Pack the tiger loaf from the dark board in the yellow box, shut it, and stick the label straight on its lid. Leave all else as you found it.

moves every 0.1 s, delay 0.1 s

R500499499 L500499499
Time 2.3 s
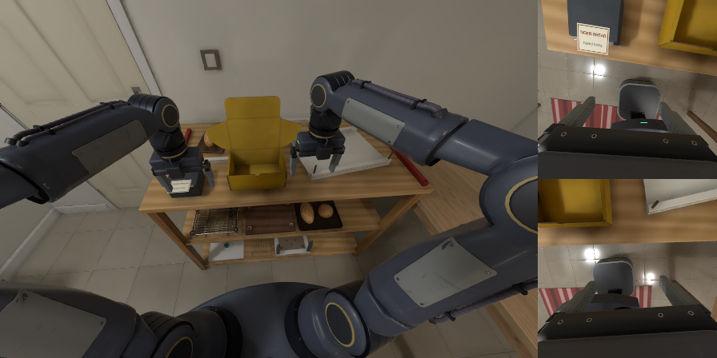C549 R532598344500600500599500515110e571537276 L443604334500600500599500515110e422536259 E492548

R500497499 L500497499
R500492499e500493500 L500492499e500493500
R500485499e500485500 L500485499e500485500
R500479499e500480500 L500479499e500480500
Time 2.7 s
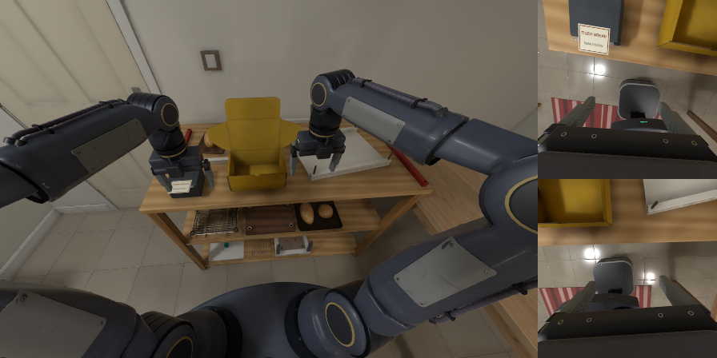C549 R532597344500600500599500515110e571537276 L443604334500600500599500515110e422536259 E492548

R500474499e500479500 L500474499e500479500
R500474499e500479500 L500474499e500479500
R500477499e500479500 L500477499e500479500
R500480499e500479500 L500480499e500479501
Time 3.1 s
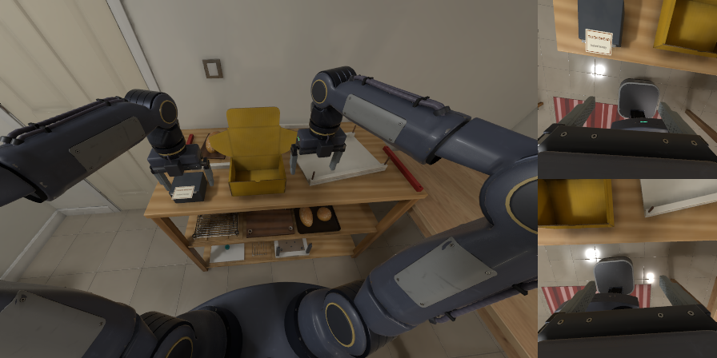C549 R532596344500600500599500515110e571538276 L443602334500600500599500515110e422537258 E492548

R500479499e500479500 L500480499e500479501
R500479499e500479500 L500480499e500479500
R500479498e500479500 L500478498e500479500
R500479498e500479500 L501478498e500479500
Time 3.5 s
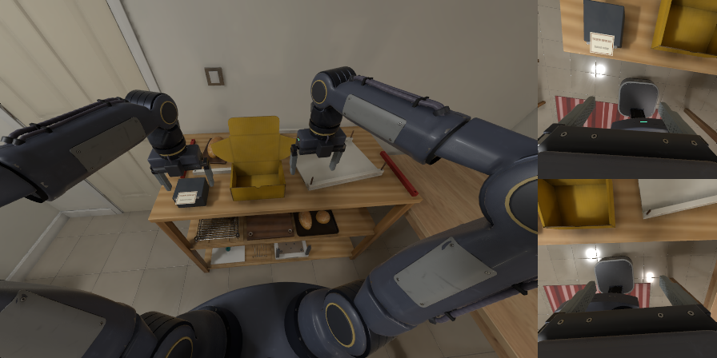C549 R532596344500600500599500515110e571537276 L443603334500600500599500515110e422536258 E492548

R500479499e500479501 L500479499e500479501
R500479499e500479501 L500480499e500479501
R500483499e500479501 L500483499e500479501
R500488499e500483500 L500488499e500483501
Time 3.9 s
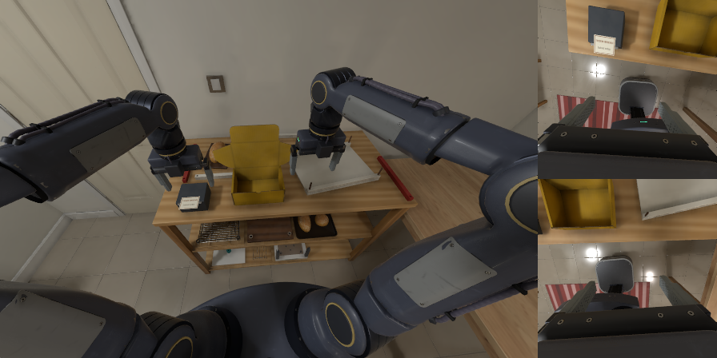C549 R532596344500600500599500515110e571538276 L443603334500600500599500515110e422537258 E492548

hold
hold
hold
hold
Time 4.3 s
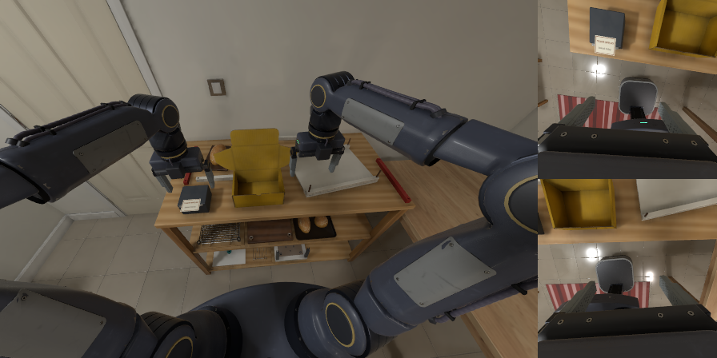C549 R532598344500600500599500515110e571537276 L443604334500600500599500515110e422536259 E492548

hold
B503501494
B509502482
B517503466
B524503451
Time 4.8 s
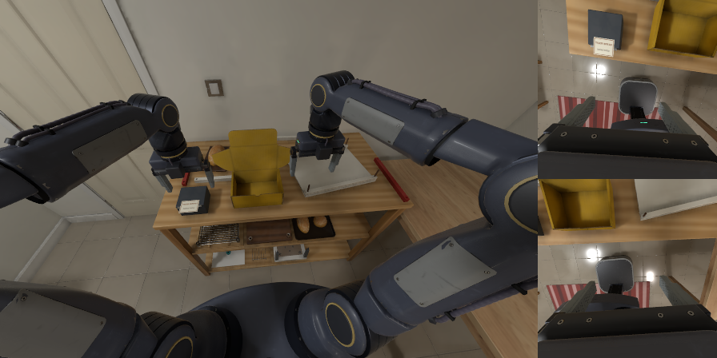C549 R532598344500600500599500515110e571537277 L443604334500600500599500515110e422536260 E492548

B530504439
R501500500 B533505432
B534505429
B533505431
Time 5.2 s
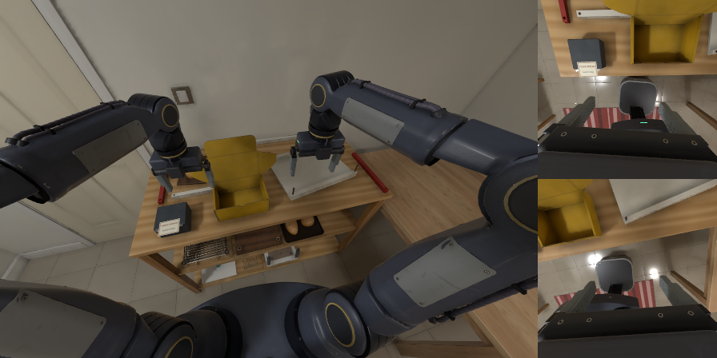C549 R532598344500600500599500515110e571537277 L443604334500600500599500515110e422536263 E492548

B530504439
B525504448
B518503462
B510502478
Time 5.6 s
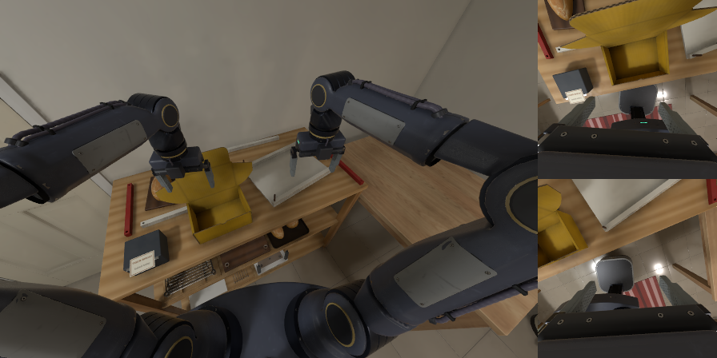C549 R532598344500600500599500515110e571537276 L443604333500600500599500515110e422536258 E492548

hold
hold
hold
hold
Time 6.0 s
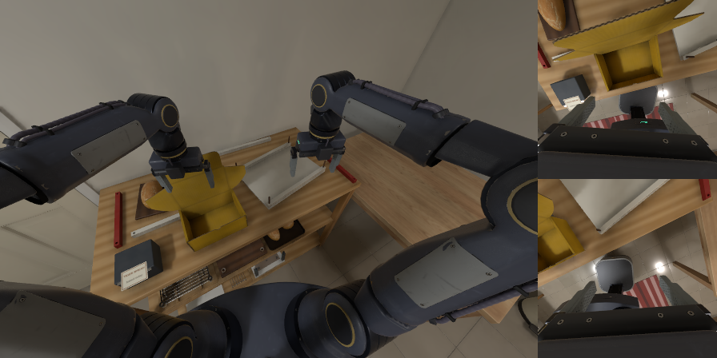C549 R532598344500600500599500515110e571537276 L443604333500600500599500515110e422536258 E492548

hold
hold
hold
E501500
E517500
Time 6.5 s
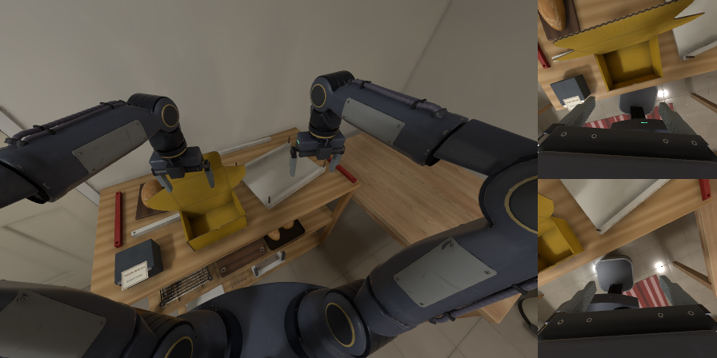C549 R532598344500600500599500515110e571537276 L443604334500600500599500515110e422536259 E492548

E544500
E572500
E583500
E572500
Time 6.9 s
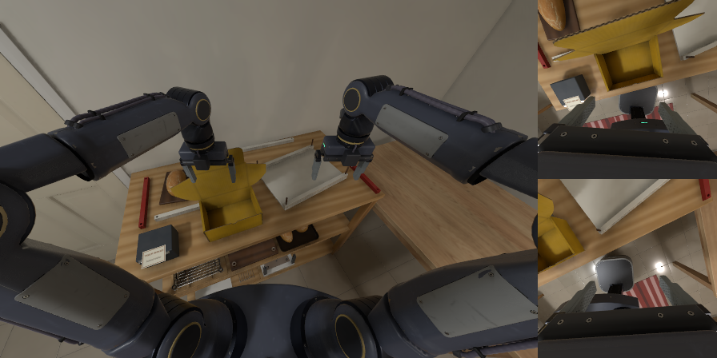C549 R553598336500600500600500496110e579537262 L463604343500600500600500496110e429536273 E503548

hold
hold
hold
hold
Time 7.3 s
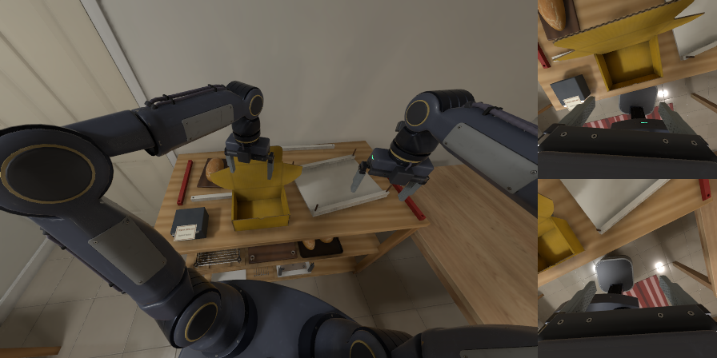C549 R572598324500600500597500476110e583537246 L486604348500600500597500476110e438536286 E514548

hold
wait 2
L488502504501499500500
L474505510502498500500
L460508515503497499500
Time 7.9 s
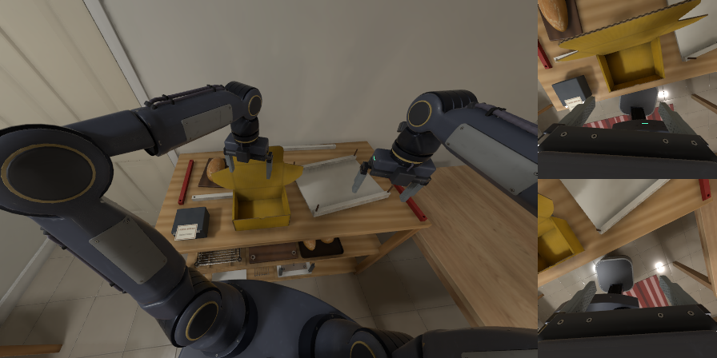C549 R573598323500600500597500476110e583537246 L483605349500600501597500477110e438536286 E514548

L452510519504496499500
L448511521504496500500
L446512523505496500500
L448512524505495500500
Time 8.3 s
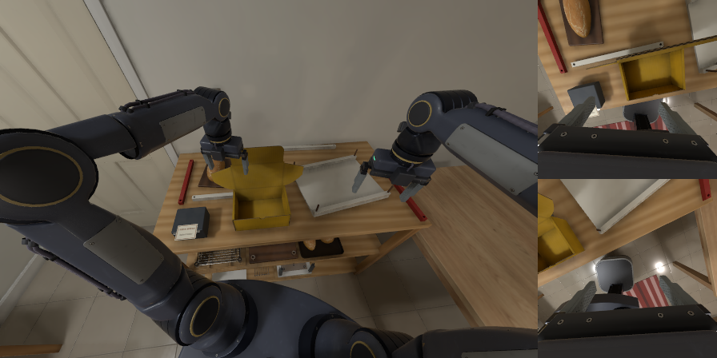C549 R573598323500600500597500476110e583537246 L463609358501600506598500482110e434537283 E514548

L450513526505495500500
L456515531505496500500
L460517537505496500500
L468520541505495500500
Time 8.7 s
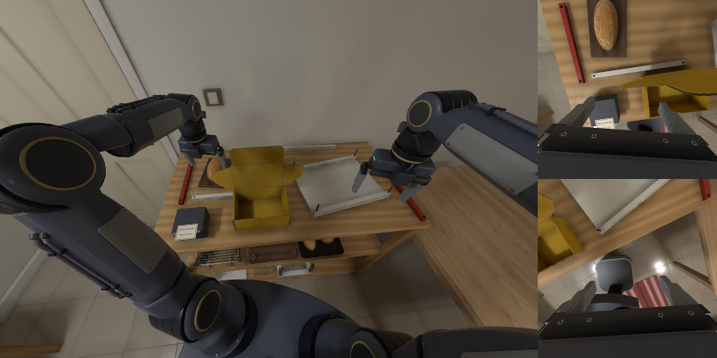C549 R573598323500600500597500476110e583537246 L442616371501599513599501489110e433538286 E514548

L475524544505495500500
L482529546506495499500
L488532545506495499500
L492535544505495500500
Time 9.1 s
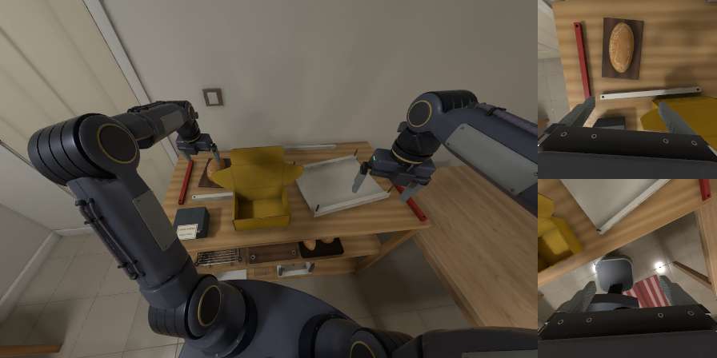C549 R573598323500600500597500476110e583537246 L433625387500598519600501495110e434543301 E514548

L495537544505496500500
L496538544504497500500
L497536541
L498531534501499499500
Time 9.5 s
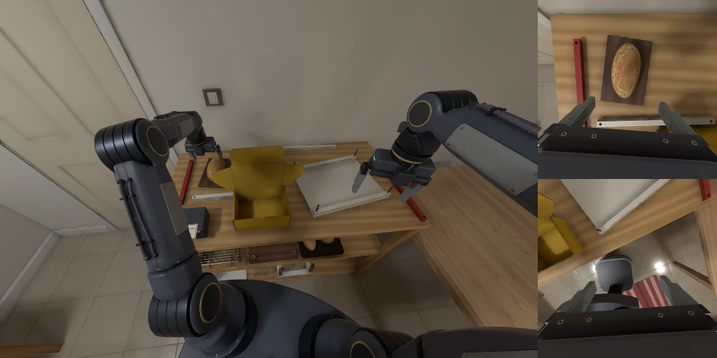C549 R573598323500600500597500476110e583537245 L429643408499597525600501501110e435555318 E514548

L499522523
L501510511501500500500
hold
hold
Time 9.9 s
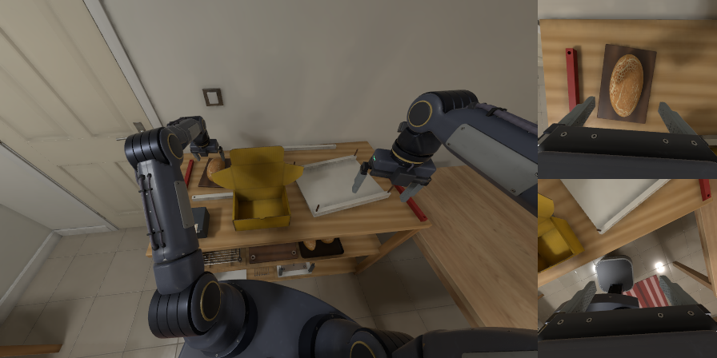C549 R573598323500600500597500476110e583537245 L428651417500597525600500502110e436566329 E514548

L501499499
L500501500
L499507504501502500500
L498515508501503500500
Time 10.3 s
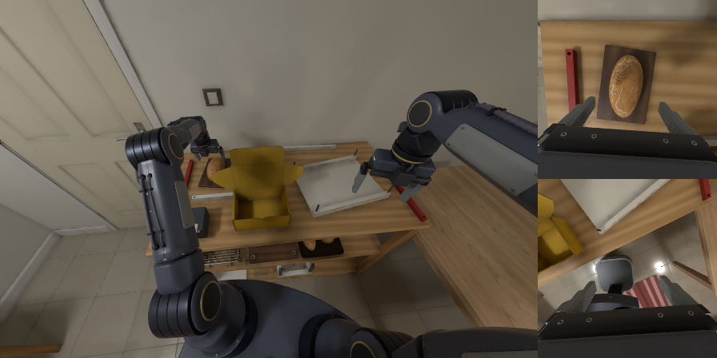C549 R573598323500600500597500476110e583537245 L428652417500597526600500501110e436566329 E514548

L498523510500504500500
L498527511500503500496
L499528509
L500526508501501500493
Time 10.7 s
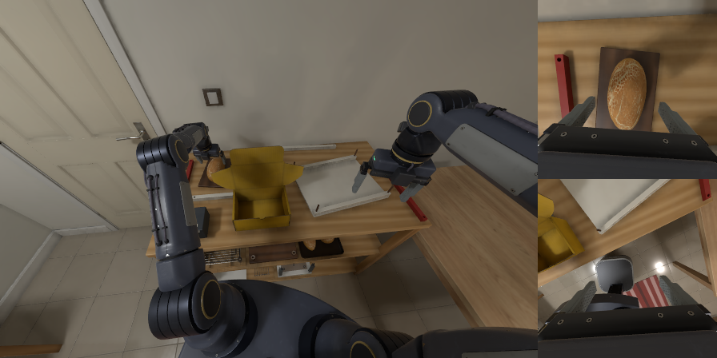C549 R573598323500600500597500476110e583537245 L427662422501597526600500497110e435574334 E514548

L501525506
L500525506501500500485
L501520505
L501515503
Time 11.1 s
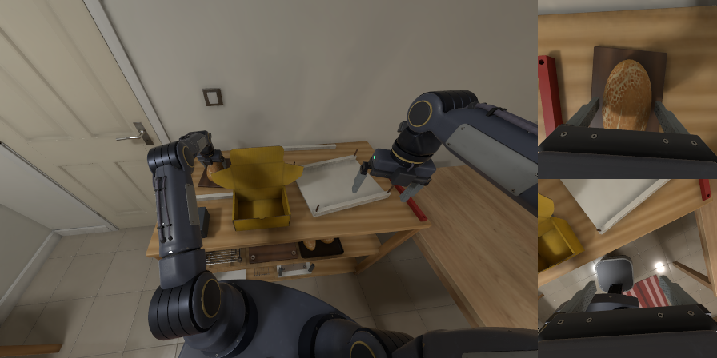C549 R573598323500600500597500476110e583537245 L427673425501596526600500496095e435582338 E514548

L500507501500500500500
hold
hold
L501499499500500500474
hold
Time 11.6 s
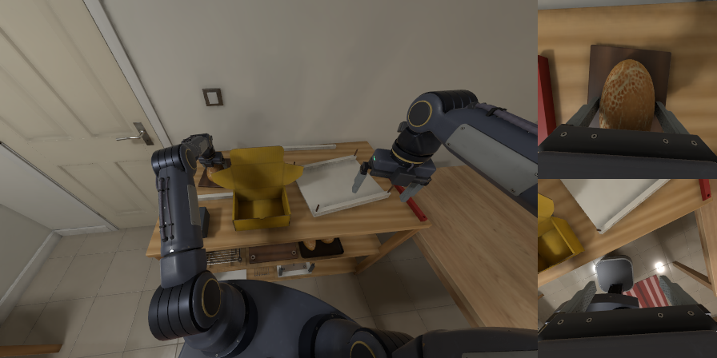C549 R573598323500600500597500476110e583537245 L427676426501596526600500496095e435586340 E514548

hold
hold
hold
hold
hold
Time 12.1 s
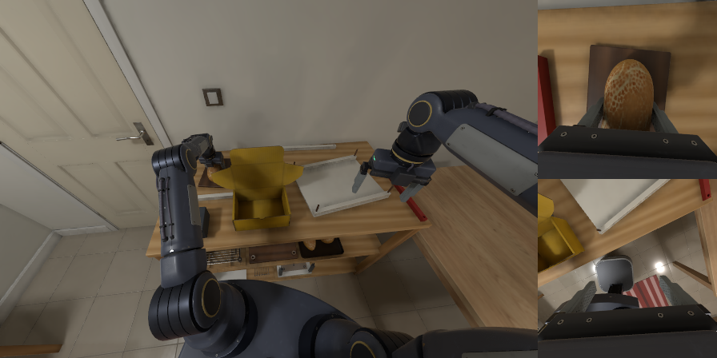C549 R573598323500600500597500476110e583537245 L427676426501596526600500496073e435586340 E514548

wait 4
L500499498
L500498498
L500498498
hold
hold
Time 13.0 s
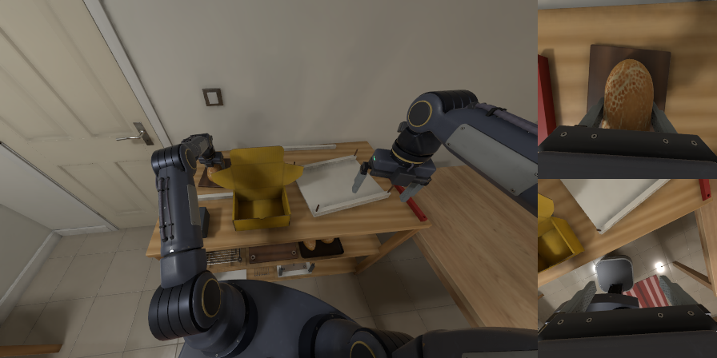C549 R573598323500600500597500476110e583537245 L427676426501597526600500496071e435586340 E514548

L500492499
L500484497
L499476491
L497471482
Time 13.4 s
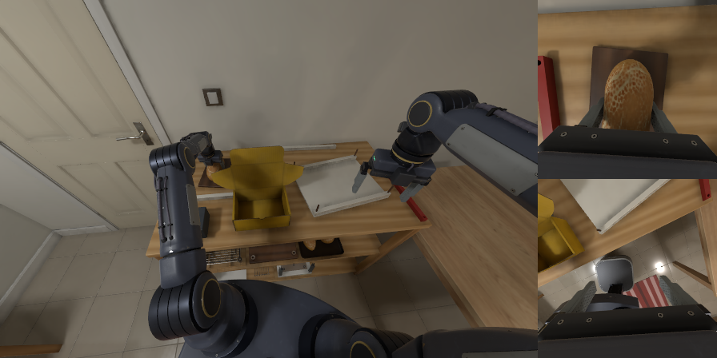C549 R573598323500600500597500476110e583537245 L427673425501596526600500496070e435584339 E514548

L494468469
L492469458
L491471452500501500497
L491473451500504500496
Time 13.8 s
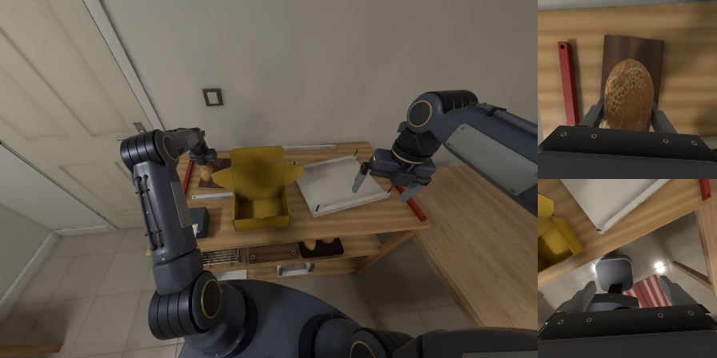C549 R573598323500600500597500476110e583537245 L424660411501596527600500496070e432568329 E514548

L491476449500509500508
L491481449499513500500
L491486446499516500500
L492490449499517500500
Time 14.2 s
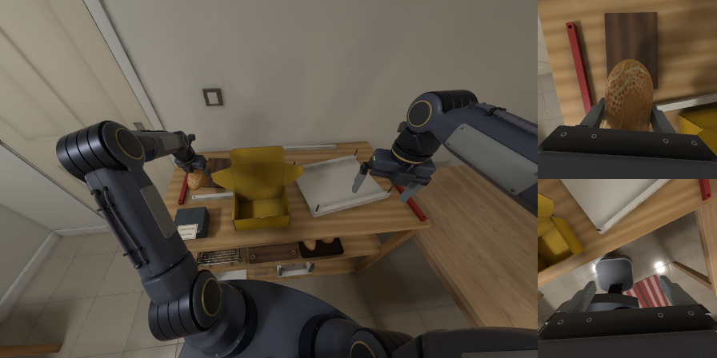C549 R573598323500600500597500476110e583537245 L421652393504596527599500485068e427553311 E514548

L495494467499511500500
hold
hold
L500499499500500500500
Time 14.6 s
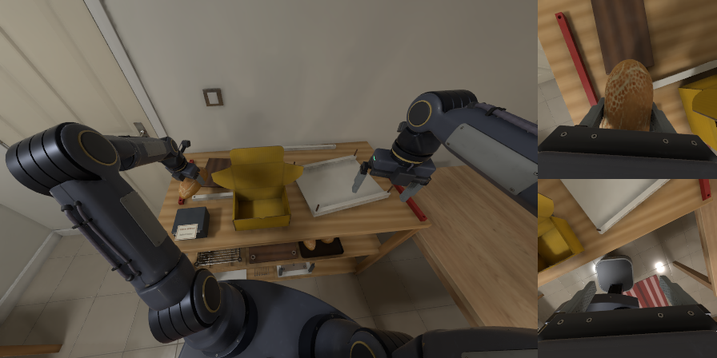C549 R573598323500600500597500476110e584537246 L419649379508597525595500469069e424547301 E514548

L500498496
L500498488500504500500
L500499479500508500500
L499499473500511500500
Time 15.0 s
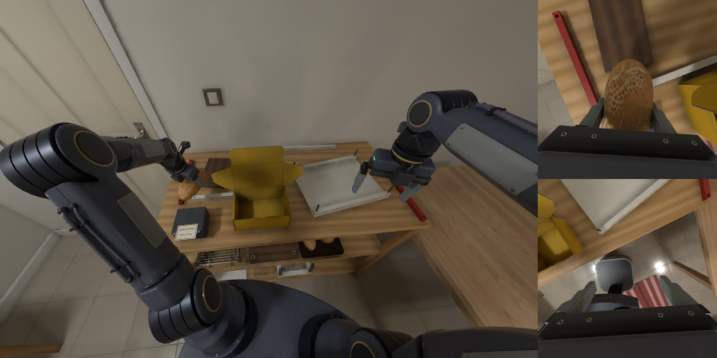C549 R573598323500600500597500476110e583537245 L419649376509597524594500465069e424547299 E514548

L499499470500512500500
L505500463500516500500
L512500455500521500500
L523498456500524500500
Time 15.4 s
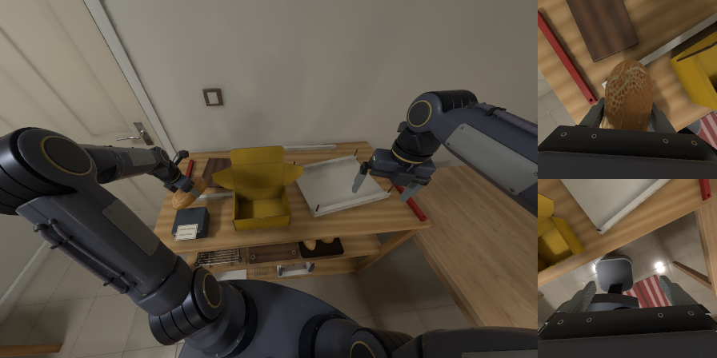C549 R573598323500600500597500476110e584537245 L420650362514597522584500446069e423543291 E514548

L532496464500524500500
L543494475499524500500
L550492486499522500500
L556492494500522500500
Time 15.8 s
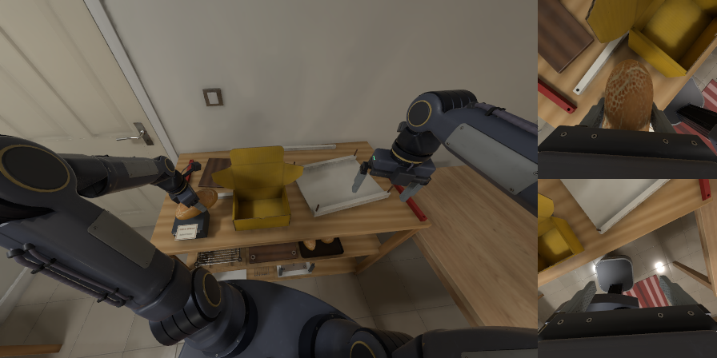C549 R573598323500600500597500476110e584537246 L435648349520597516561500421069e425539282 E514548

L556492499500520500500
L556493504499519499500
L555495507500517499500
L554497508500516500500
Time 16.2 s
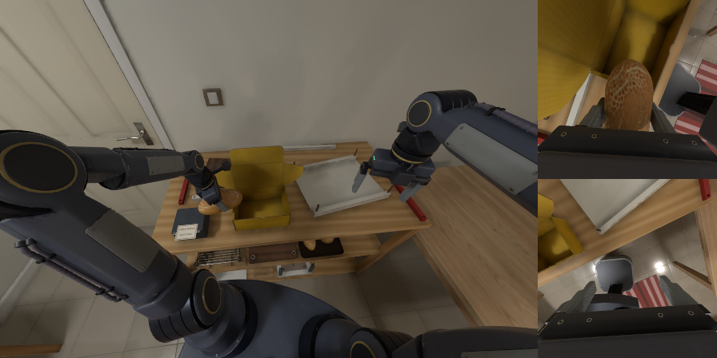C549 R573598324500600500597500476110e583537246 L456645349524597510538500408069e426540285 E514548

L555498509500516500500
L554501511500513499500
L552503511500509499500
L543502509501505500500
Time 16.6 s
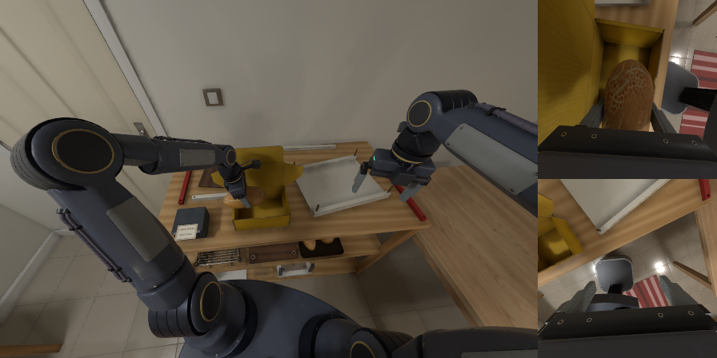C549 R573598323500600500597500476110e583537246 L482646354525597503515499401069e430543298 E514548

L532501506
L517500503
L506499501500500499500
hold
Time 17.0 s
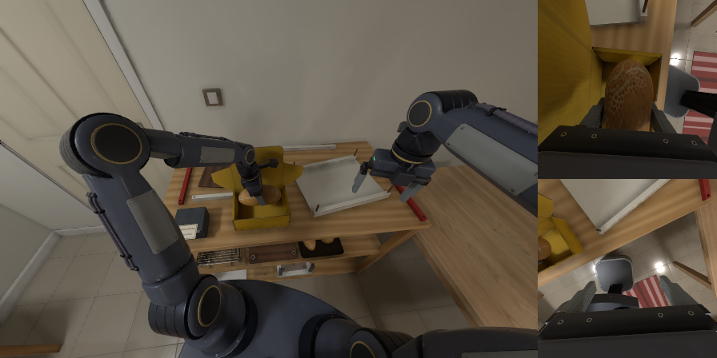C549 R573598323500600500597500476110e583537245 L493647357525597503512500401069e435546306 E514548

hold
L499499499
hold
L499499499
hold
L499500499
hold
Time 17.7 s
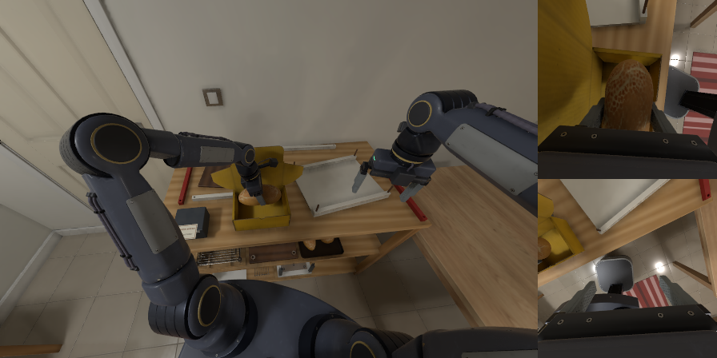C549 R573598323500600500597500476110e583537245 L493646357526597503512500401069e435546306 E514548

L499499499
hold
L500503500
L501512500
L501522501
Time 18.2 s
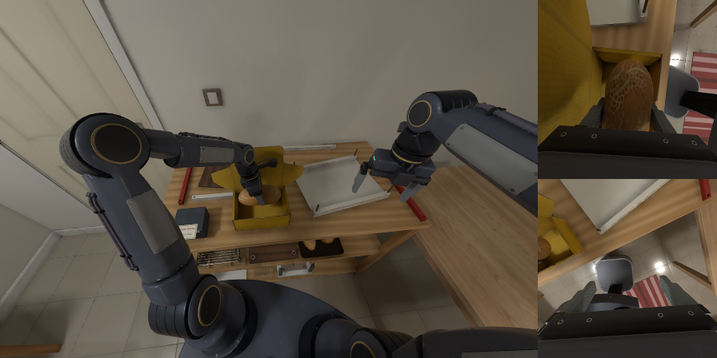C549 R573598323500600500597500476110e583537246 L493647357526597503512500401069e435546307 E514548

L500532501
L500540501
L500543501
L500541500
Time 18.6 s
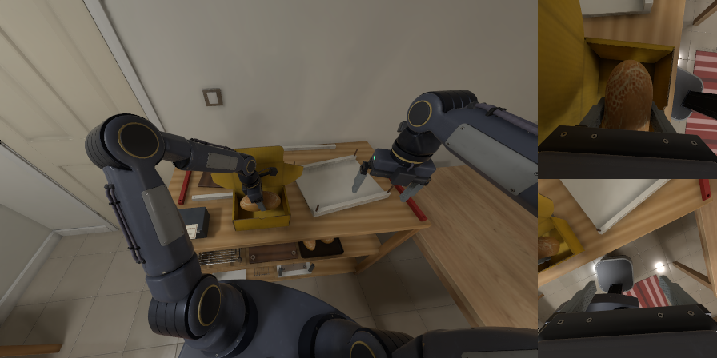C549 R573598323500600500597500476110e583537245 L493660358526597503512500401069e438551315 E514548

L499534500
L499525499
L499515499
L500509499501500500521
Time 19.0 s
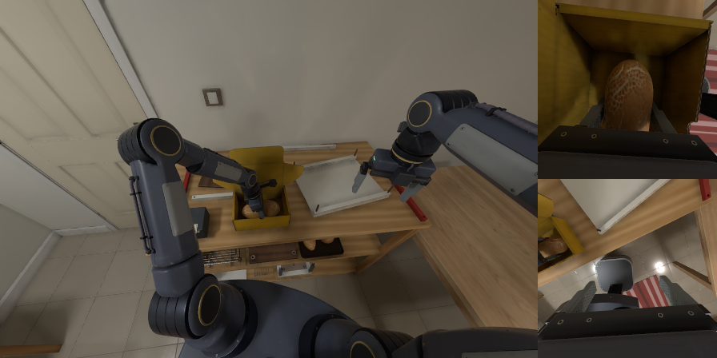C549 R573598323500600500597500476110e583537245 L493674358526597503512500401069e441558324 E514548

hold
L500500499
hold
hold
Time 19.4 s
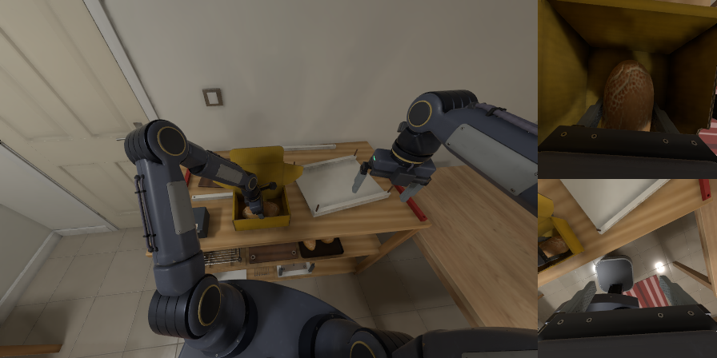C549 R573598323500600500597500476110e583537245 L493678359526597503512500401075e441560325 E514548

hold
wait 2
L500489499
L500478499
L499466498
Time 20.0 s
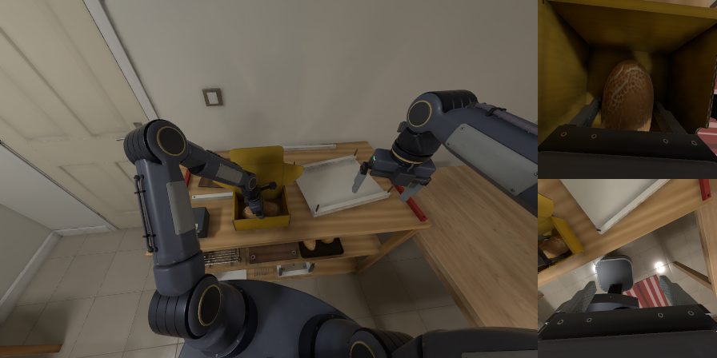C549 R573598323500600500597500476110e583537245 L493677358526597503512500401090e441559324 E514548

L499458497
L497454494
L496453492
L495461491
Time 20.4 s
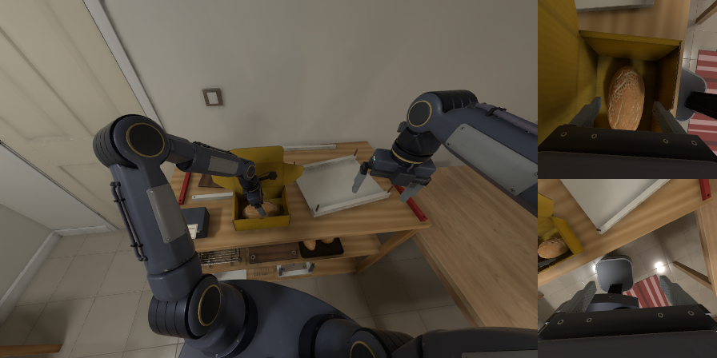C549 R573598323500600500597500476110e583537245 L493660357526596504512501401090e437550314 E514548

L496473493
L498485495
hold
hold
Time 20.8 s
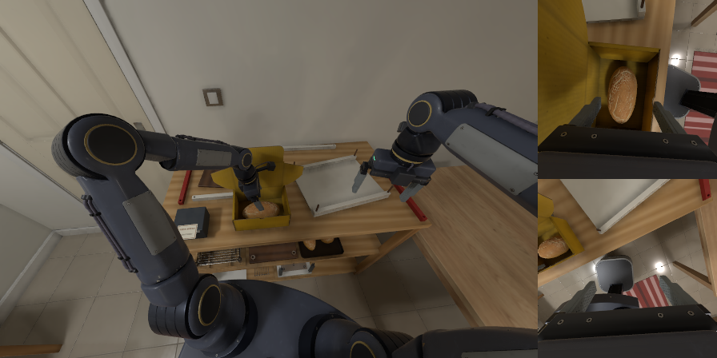C549 R573598323500600500597500476110e583537246 L491648355526596504512501401090e434545305 E514548

hold
hold
hold
B498500508
B494499521
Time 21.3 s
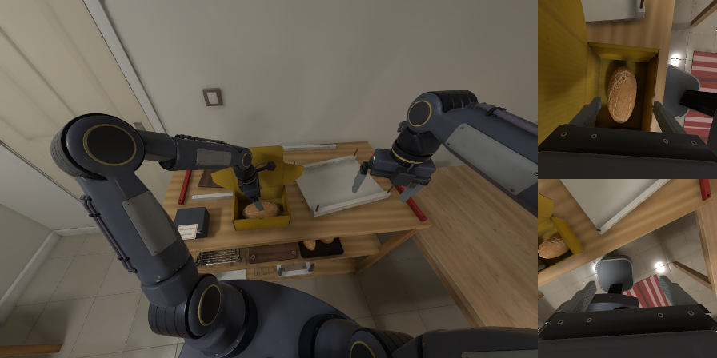C549 R573598323500600500597500476110e583537246 L491648355526597503512500401090e434545305 E514548

B490499537
L499499498500500500500 B487498550
B484498560
B482497567
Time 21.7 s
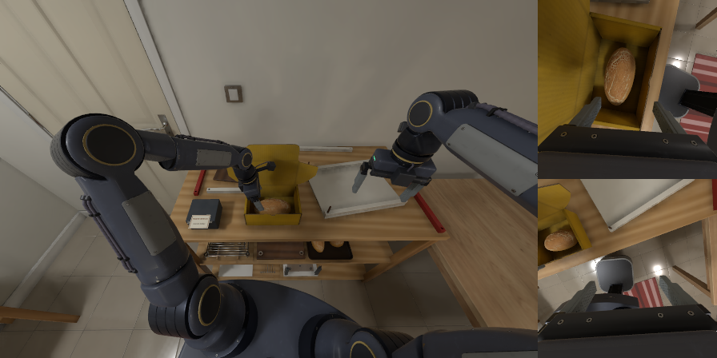C549 R573598323500600500597500476110e584537244 L491648355526597503512500401090e436545307 E514548

B481497571
B481497572
B482498570
B484498562
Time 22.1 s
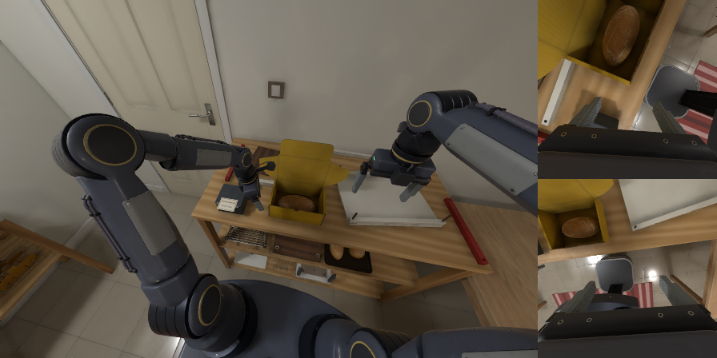C549 R573598323500600500597500476110e584537244 L491648355526597503512500401090e436545307 E514548

B486498554
B489498540
B493499527
B497500511
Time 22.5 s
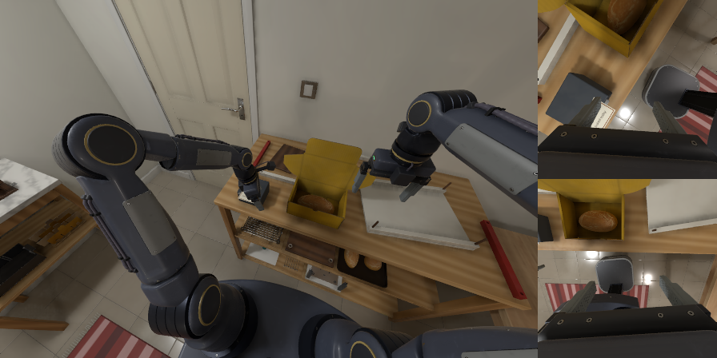C549 R573598323500600500597500476110e584537246 L491648355526597503512500401090e435545306 E514548

hold
hold
hold
hold
